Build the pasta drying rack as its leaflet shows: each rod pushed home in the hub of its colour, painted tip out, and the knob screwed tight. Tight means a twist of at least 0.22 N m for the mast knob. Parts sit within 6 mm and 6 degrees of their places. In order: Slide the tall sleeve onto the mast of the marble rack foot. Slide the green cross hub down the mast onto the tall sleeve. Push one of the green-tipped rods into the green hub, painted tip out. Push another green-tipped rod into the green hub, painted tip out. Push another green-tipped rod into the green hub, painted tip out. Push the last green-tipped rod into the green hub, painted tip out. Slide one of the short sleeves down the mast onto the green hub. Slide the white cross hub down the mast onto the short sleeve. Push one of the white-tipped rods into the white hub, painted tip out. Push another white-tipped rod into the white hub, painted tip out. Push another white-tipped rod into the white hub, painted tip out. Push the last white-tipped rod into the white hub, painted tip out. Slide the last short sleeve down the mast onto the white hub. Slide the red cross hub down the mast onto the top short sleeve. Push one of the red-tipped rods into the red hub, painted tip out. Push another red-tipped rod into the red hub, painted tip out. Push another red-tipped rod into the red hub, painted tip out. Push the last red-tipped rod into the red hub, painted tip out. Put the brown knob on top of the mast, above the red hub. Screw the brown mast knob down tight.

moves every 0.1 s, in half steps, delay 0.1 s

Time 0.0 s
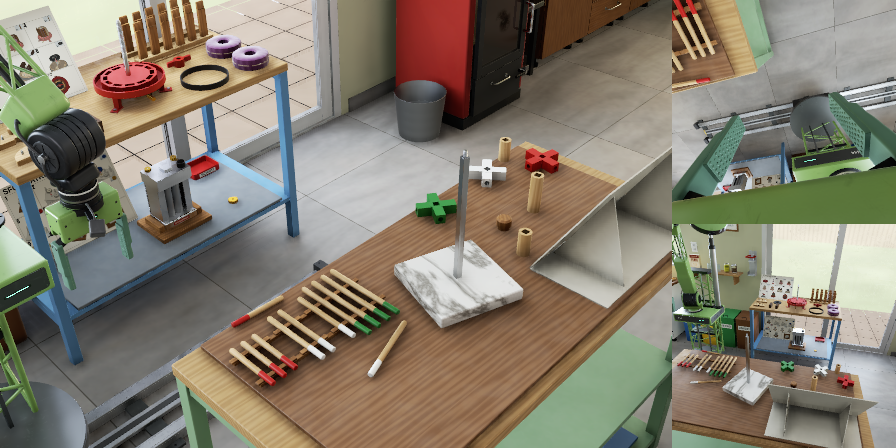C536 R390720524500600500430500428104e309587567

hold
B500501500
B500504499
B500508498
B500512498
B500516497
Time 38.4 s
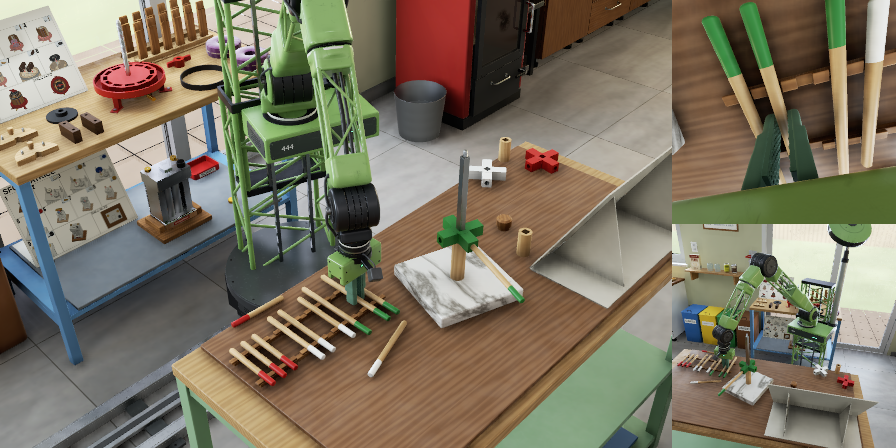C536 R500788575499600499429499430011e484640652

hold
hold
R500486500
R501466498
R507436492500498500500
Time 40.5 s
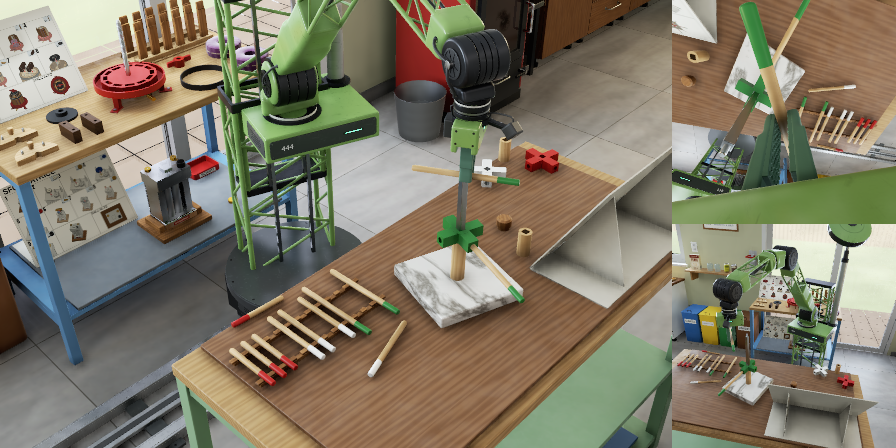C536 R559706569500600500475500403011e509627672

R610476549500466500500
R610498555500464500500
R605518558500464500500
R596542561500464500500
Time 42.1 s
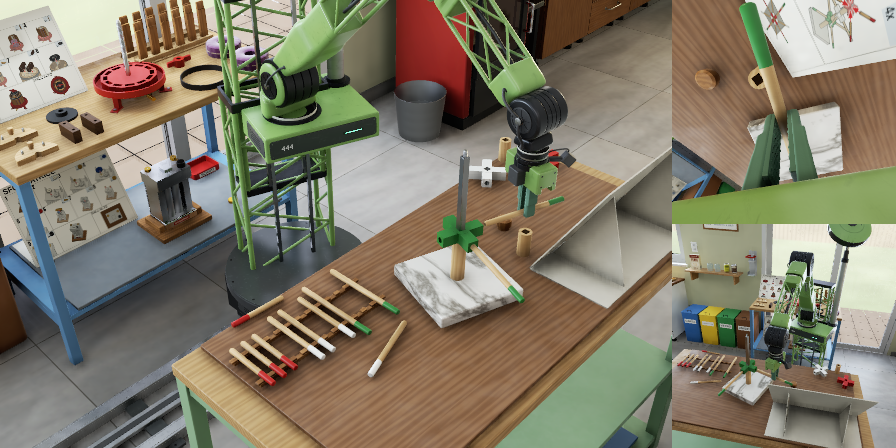C536 R591756603500600499544499410011e531631682

hold
hold
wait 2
R496498499
R493498496
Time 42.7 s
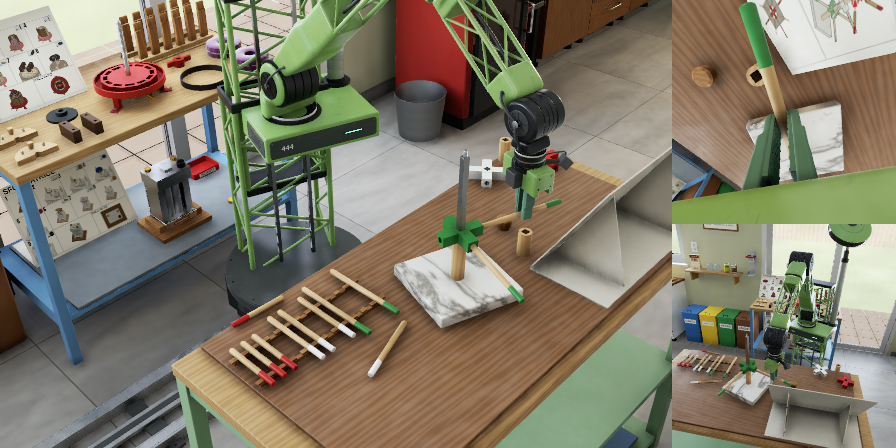C536 R590756603500600499544499410011e531631681

R491498495
R493500496
R491500497
R491500495
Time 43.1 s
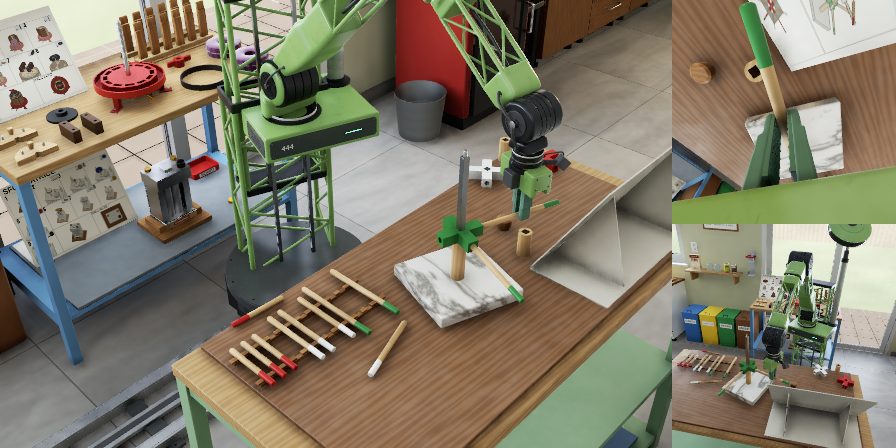C536 R588756602500600499544499410011e530631681

R491500495
R491500495
R489500496
R489500496
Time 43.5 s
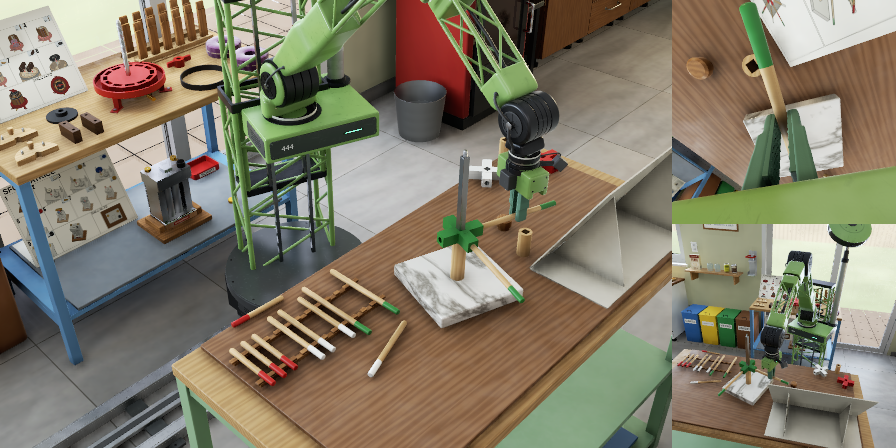C536 R587756601500600499544499410011e529631680

R491500495
R491500495
R491500495
R491498495
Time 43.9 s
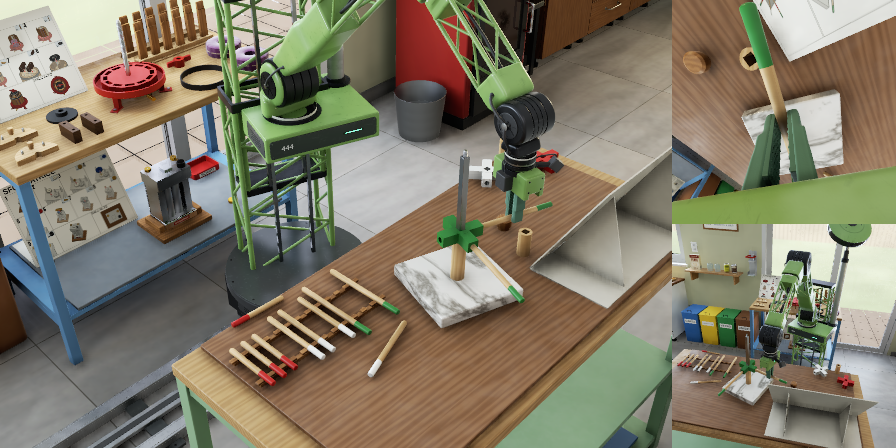C536 R584756600500600499543499410011e528631680

R491500495
R491500497
R491500497
R493500496
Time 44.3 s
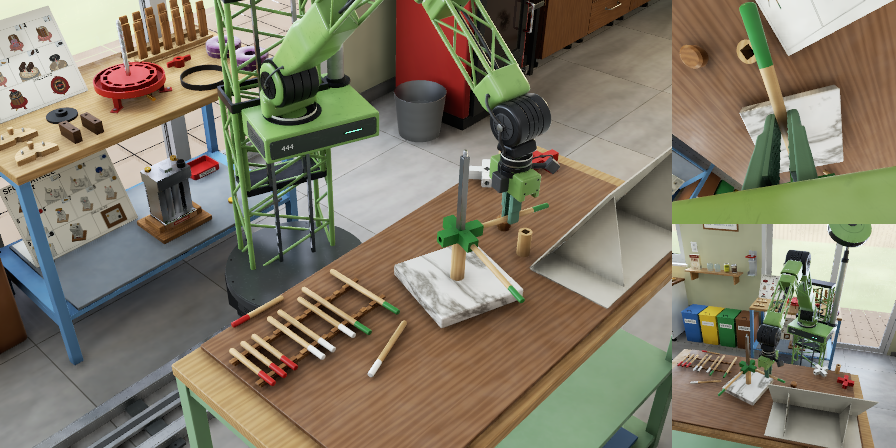C536 R582756599500600499543499410011e526630679

R497500497
hold
hold
R498500499500500500515
R498500499500500500510
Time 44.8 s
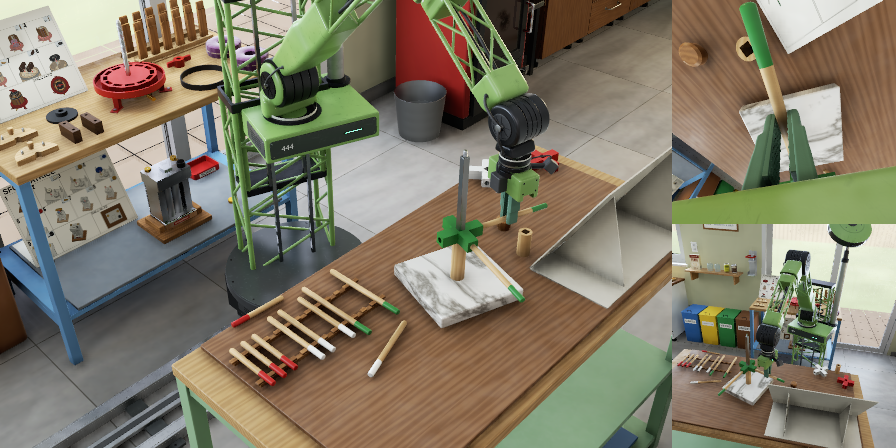C536 R582756599500600499543499410011e526630679

hold
hold
R500492500
R500478500
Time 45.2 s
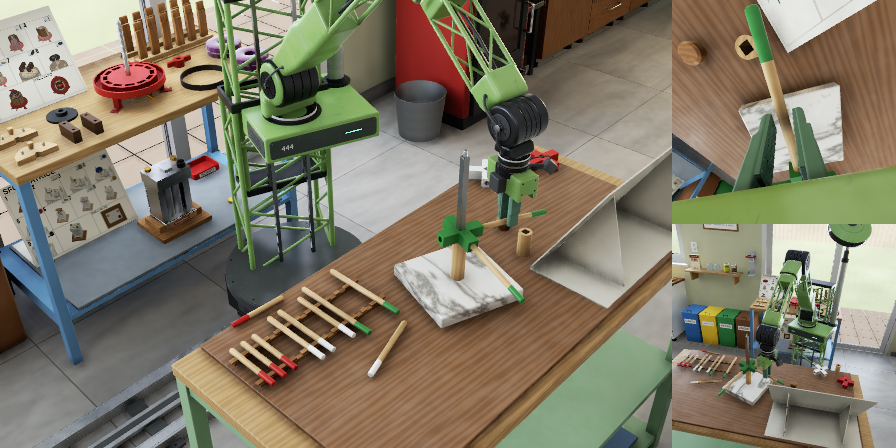C536 R581756599500600500543499410021e526630679

R491460508500504500500
R473446523500514500500
R443454532500526500500
R409480533500536500500
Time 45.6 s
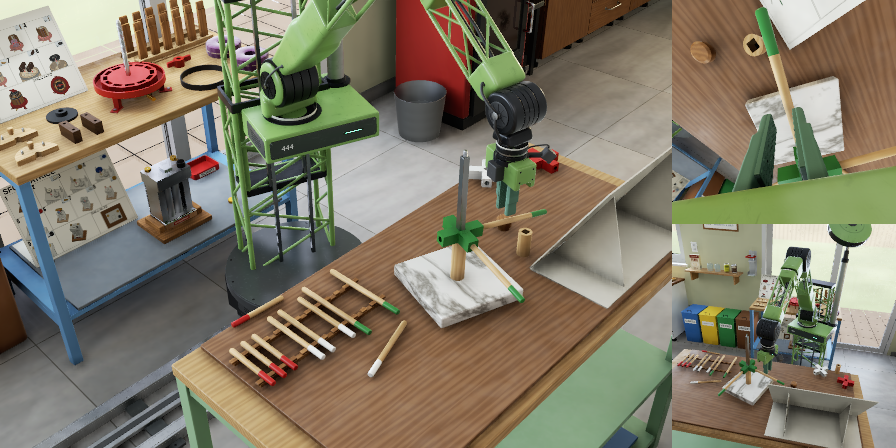C536 R578747602500600499537499407021e520622685

R388508526502542501500
R382520520502544501500
R384528508500546500497
R385536498500548500500
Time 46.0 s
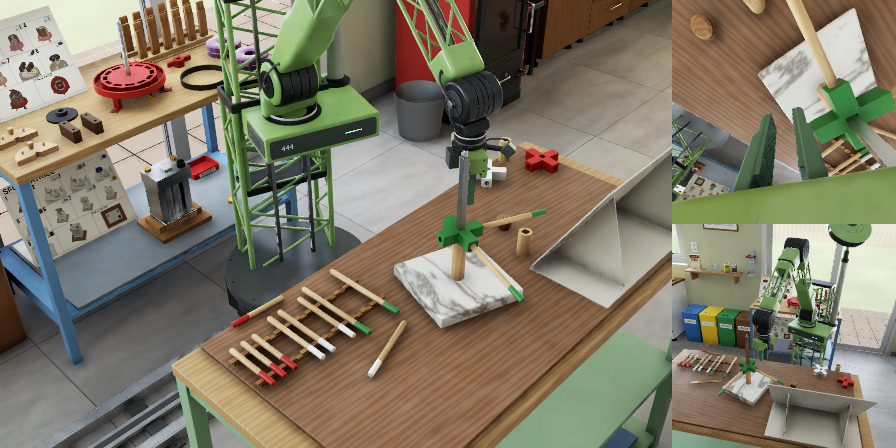C536 R557748607500600500510500401021e510616688

R387540486501550503500
R391544472501552503500
R397548460500552500500
R404550445500550500500
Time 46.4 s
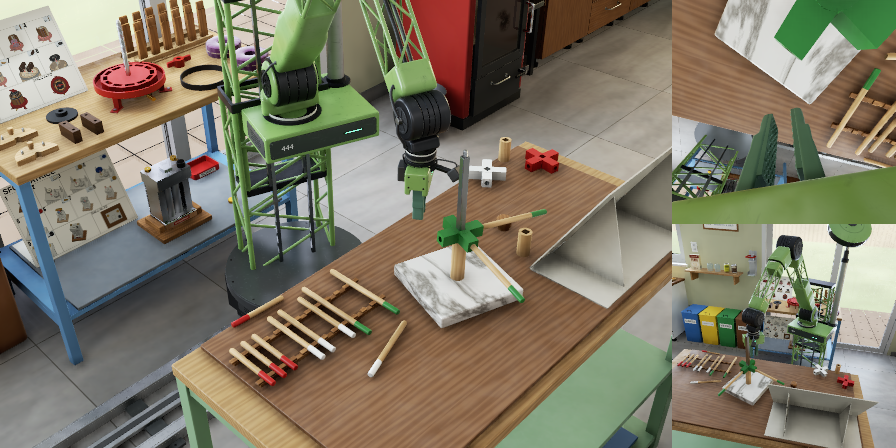C536 R530758603500600500468500405018e496617680

R412552435499546502500
R423554428499542502500
R437550429500536500500
R451548437500528500500
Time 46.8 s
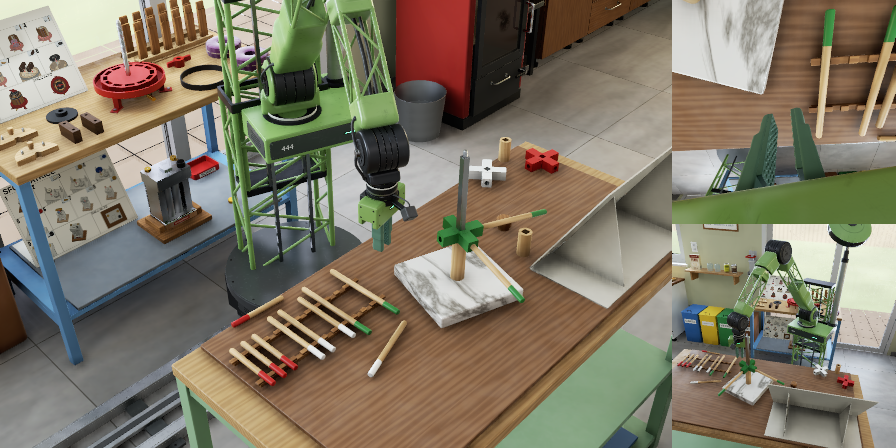C536 R511769589500600500438500421018e488626666

R468540456499518502500
R484528473497510501500
R494518487
hold
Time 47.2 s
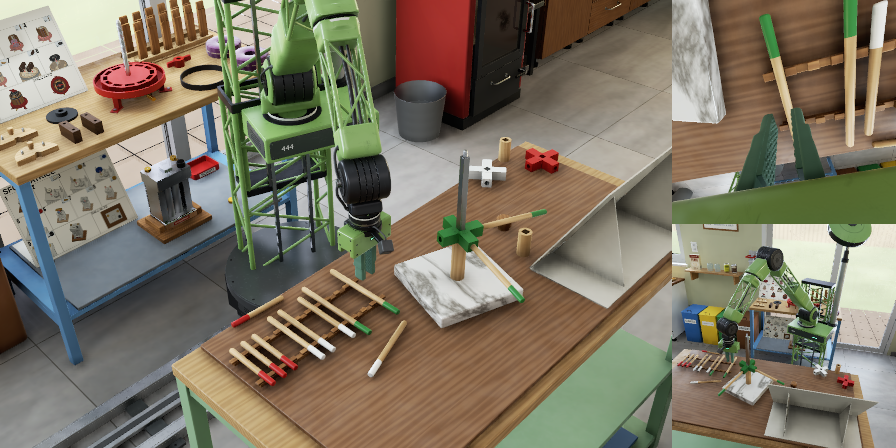C536 R505777581499600500429500429018e486631660

R500502500500500500500
hold
hold
R502514501
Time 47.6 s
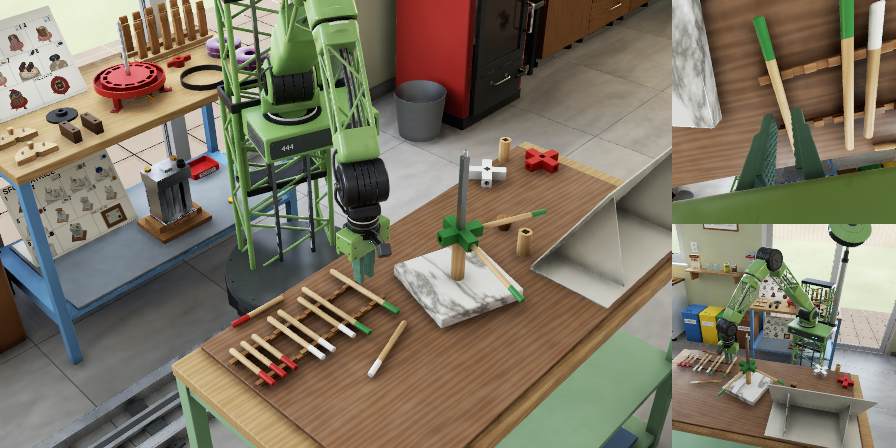C536 R505777580500600500429499430018e486632659

R502530501
R501542498
R500542500
R500534500
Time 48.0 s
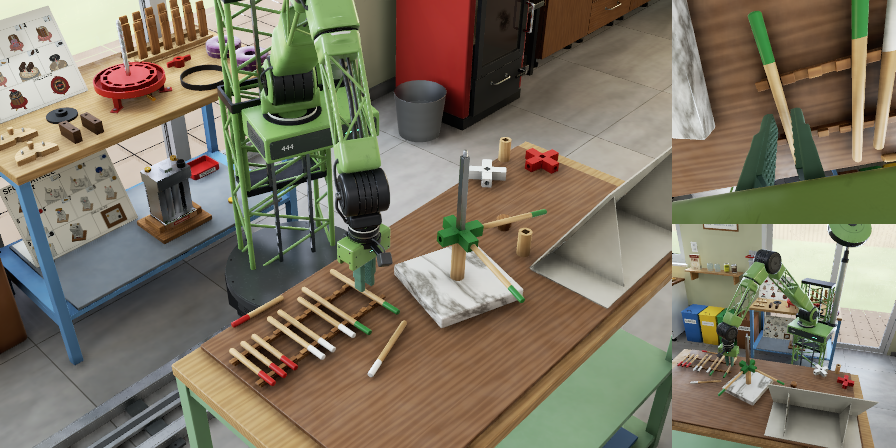C536 R505784580500600500429500430018e487635657

R500524500
R500512500
R500504500
hold
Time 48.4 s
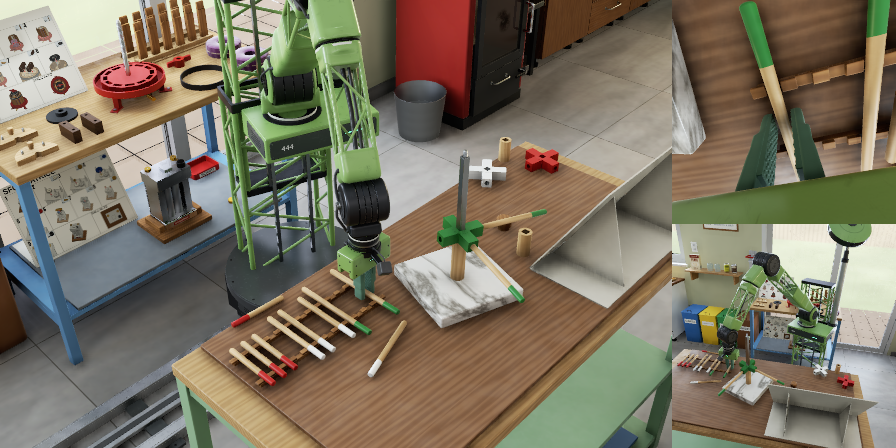C536 R505789580500600500429500430018e487638654

R500500500500500500482
hold
hold
hold
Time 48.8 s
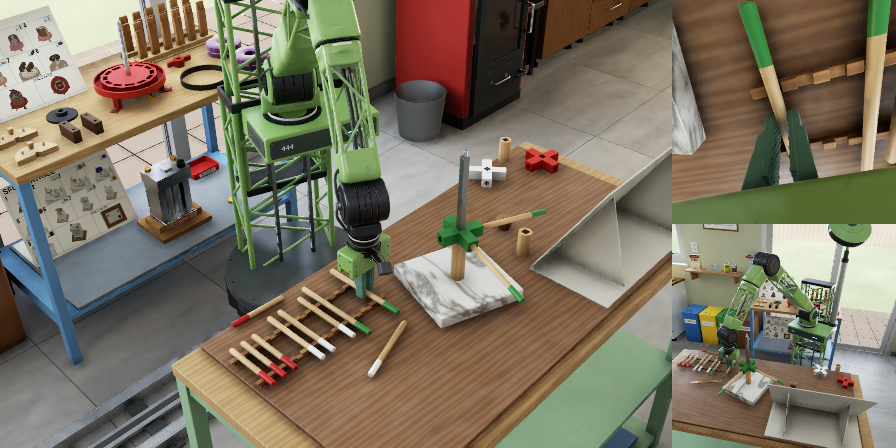C536 R505789580500600500429500430011e487638654

hold
hold
R500484500
R501470498500502500500
R504456495500520500500
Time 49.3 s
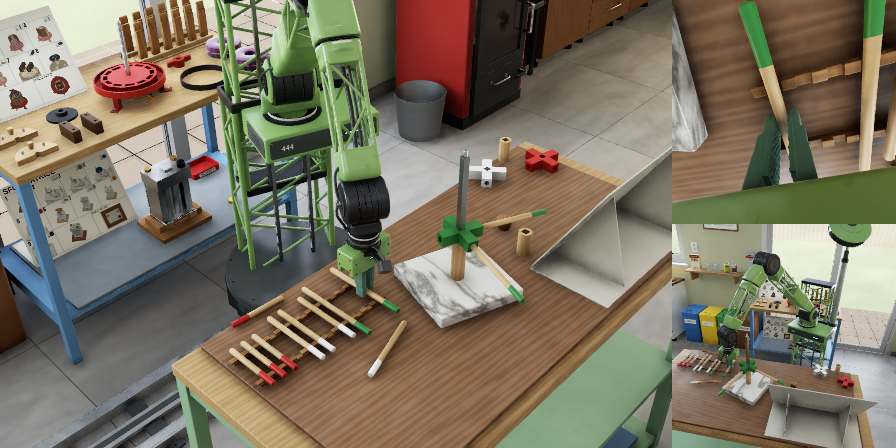C536 R505785580500600500428499430011e487636655

R508454488500542500500
R509454484500556500500
R513456481500564500500
R513460481500566500500
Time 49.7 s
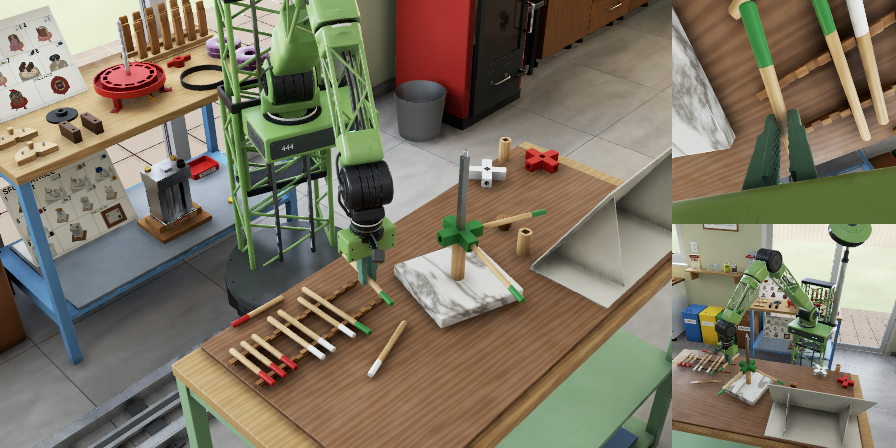C536 R507775577499600500407499463011e487633659

R512462483500566500500
R511466485500566500500
R514468484500566500500
R515466486500566500500
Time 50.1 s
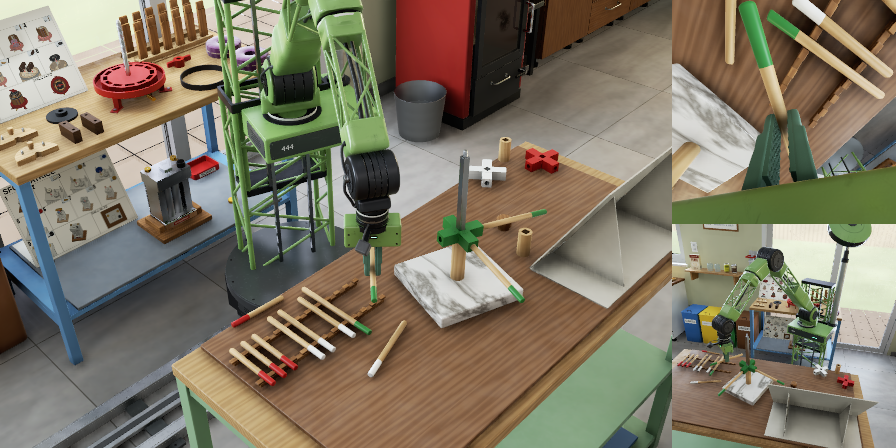C536 R510768574499600500400499506011e488632660

R515466486500566500500
R515468488500566500500
R517470487500566500500
R518470489500566500500
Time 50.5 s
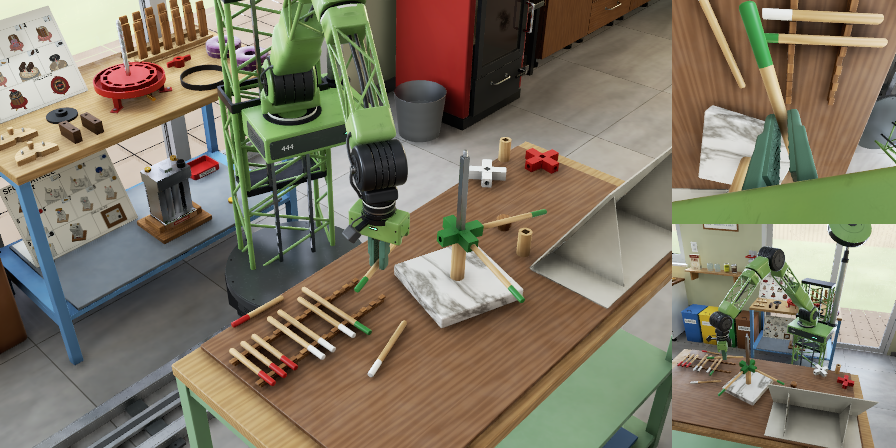C536 R513761571499600501415499553011e489631661

R520474490498564499500
R519480494500554500500
R518486497501542498500
R515494499501530498500
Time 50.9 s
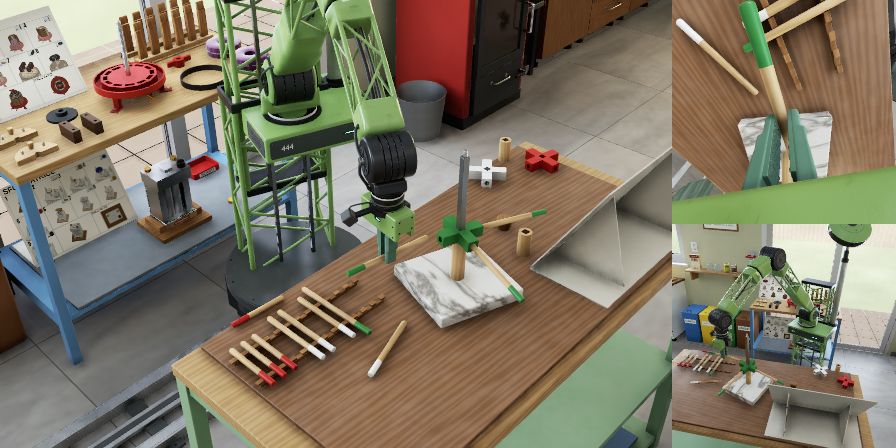C536 R518756569500600501449499586011e491630662

R512500502500518500500
hold
hold
hold
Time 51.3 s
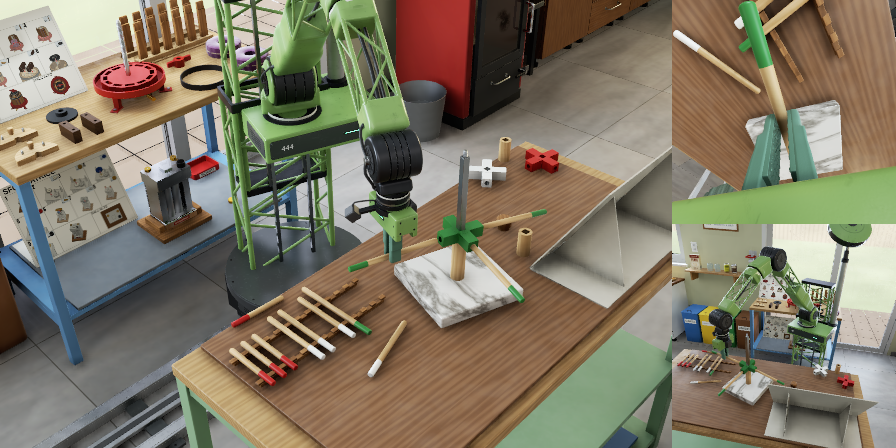C536 R519756569500600501456499590011e491631662

R502500501
R506498502
R510498501
R511500504
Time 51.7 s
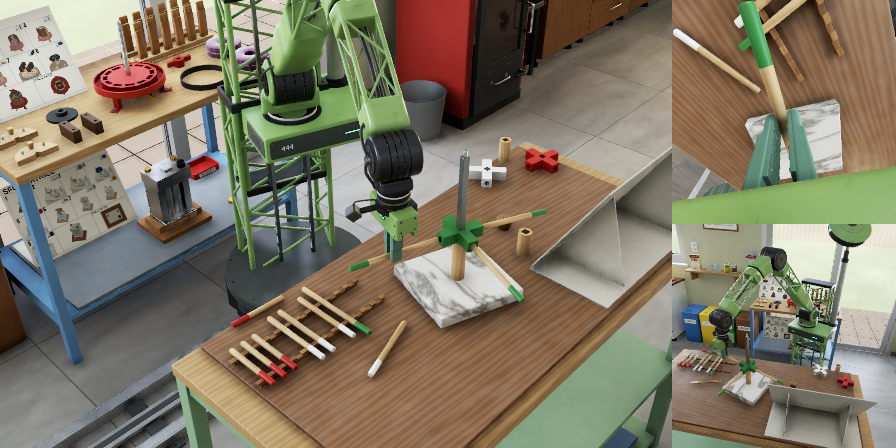C536 R520756569500600501456499590011e492631662

R511500506
R509500505
R509500503
R509502503
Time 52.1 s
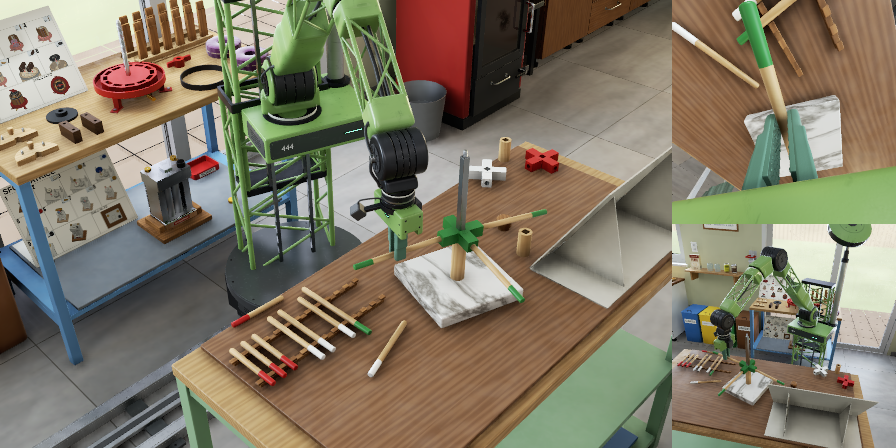C536 R522756570500600501456499590011e493631663

R509500505
R509500505
R509502505
R509502505
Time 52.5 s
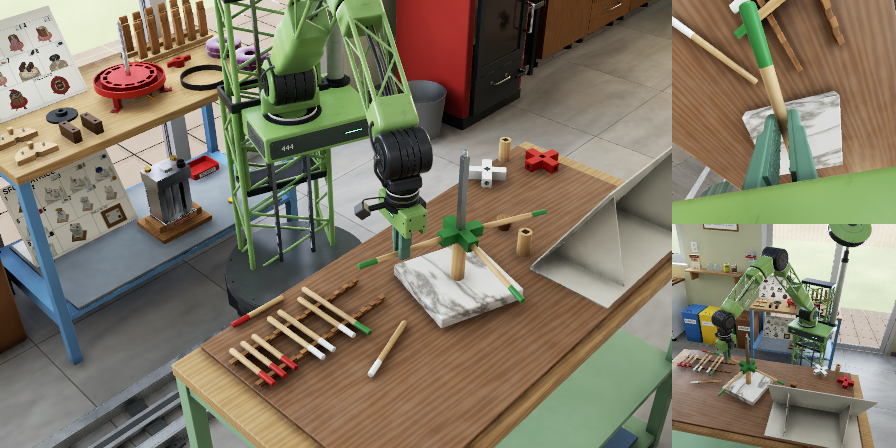C536 R524756571500600501456499590011e494630663

R509502505
R509500503
R509500503
R511500506
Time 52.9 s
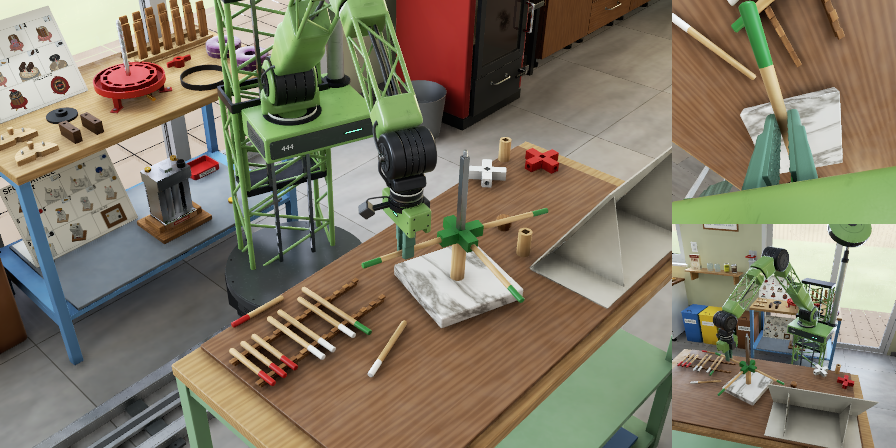C536 R526756572500600501456499590011e495630664

R511500506
R509500505
R508500503
hold
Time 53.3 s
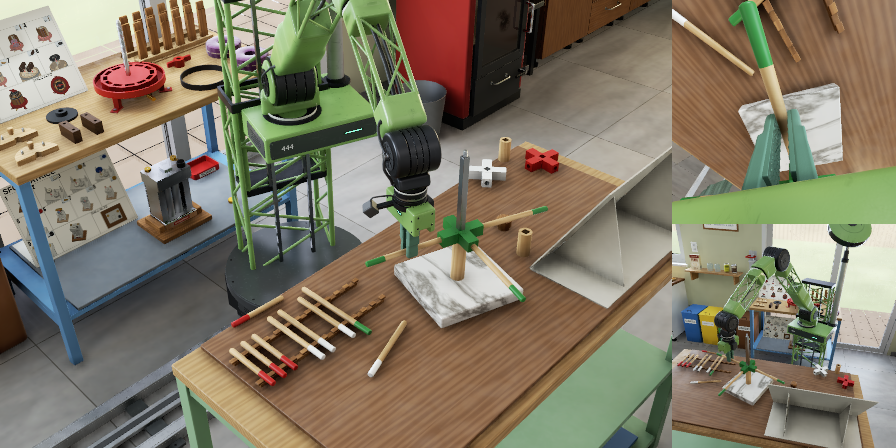C536 R528756573500600501456499590011e496630664

hold
R500500500
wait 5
R502500501500500500514
R502500501500500500510
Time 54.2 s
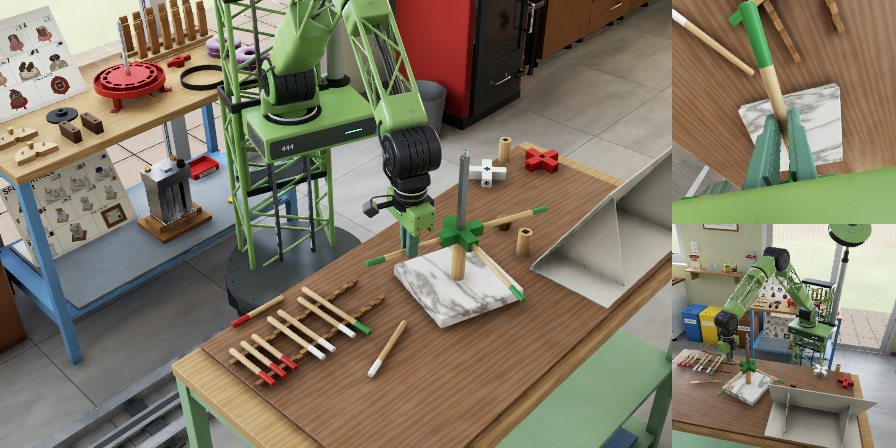C536 R528756573500600501456499590015e496630664

hold
hold
R500492500
R500478500
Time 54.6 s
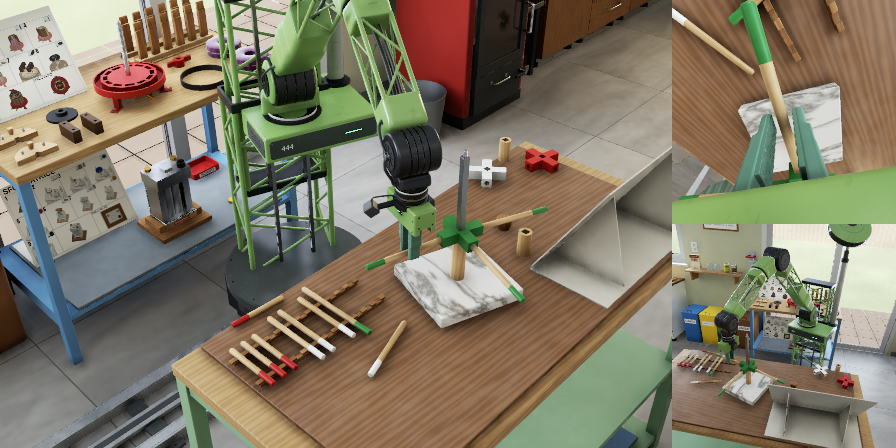C536 R528756573500600501456499590021e496630664

R485462495500508500500
R458448486500522500500
R435458480500538500500
R422484482500556500500
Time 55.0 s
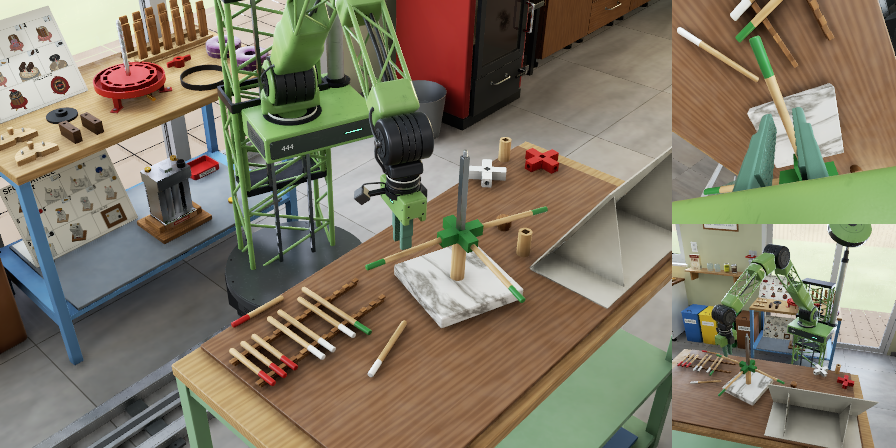C536 R522747571500600500466500594021e493627666

R420512486500566500497
R423528489500568500500
R427540493499566502500
R429552498499566502500
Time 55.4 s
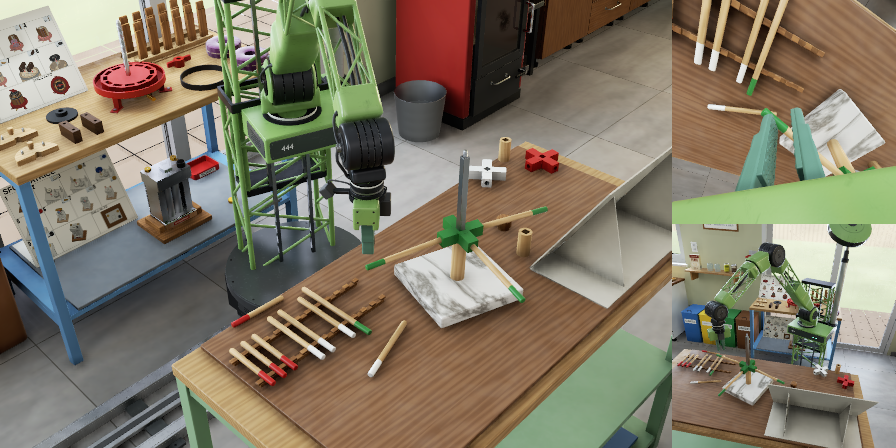C536 R503752568500600500520499598018e482627663

R432562501498566499500
R436574502500566500500
R444580503500556500500
R461578504499540502500
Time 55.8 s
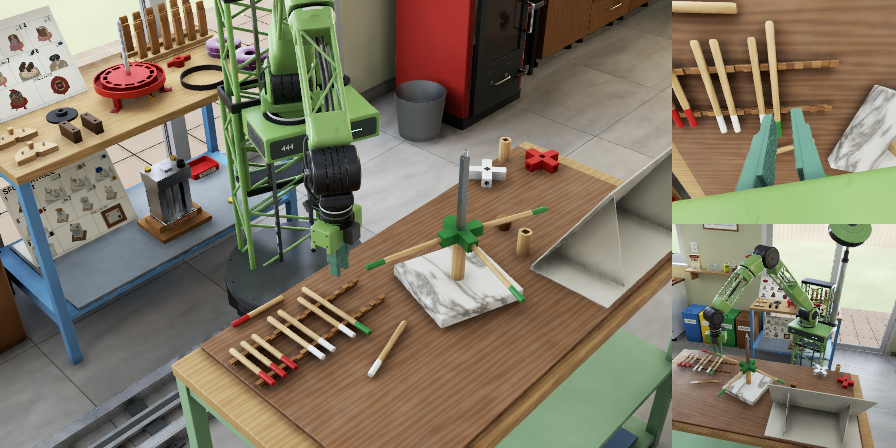C536 R491765568500600500560499580018e477630659

R477560507499524502500
R491544503500510500500
R497522503
R500508500
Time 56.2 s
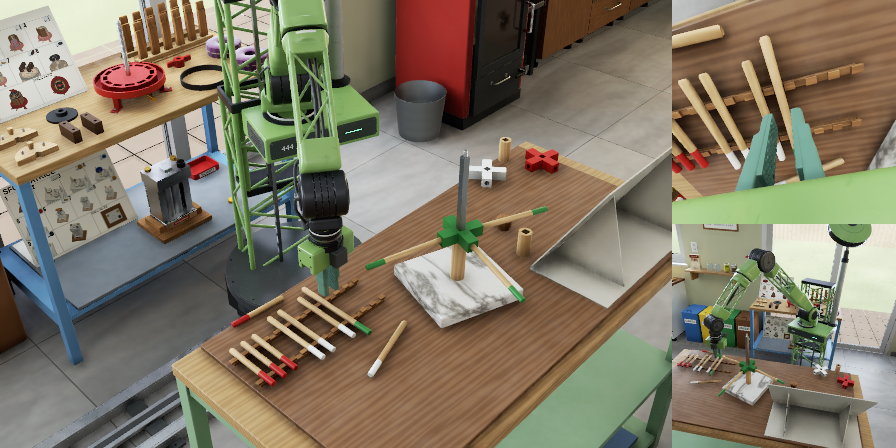C536 R486777569500600500571500570018e474636654

hold
hold
hold
R502514501
R502530501
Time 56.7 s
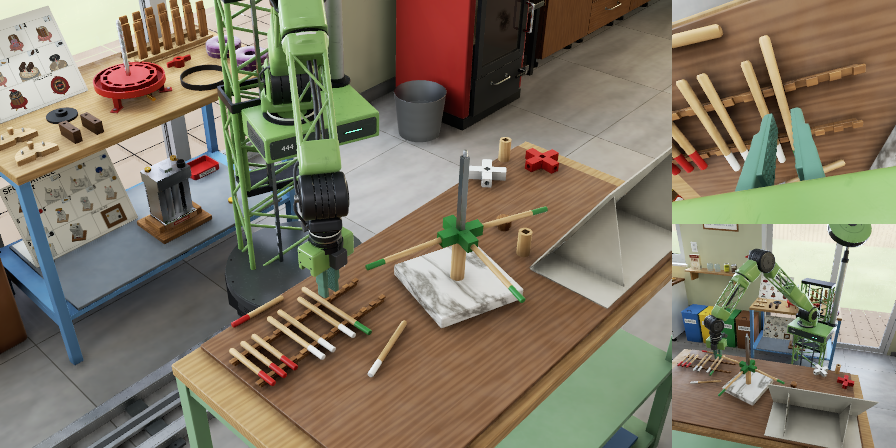C536 R487778569500600500571500570018e475636653

R503542499
R501542498
R501534498
R502524501
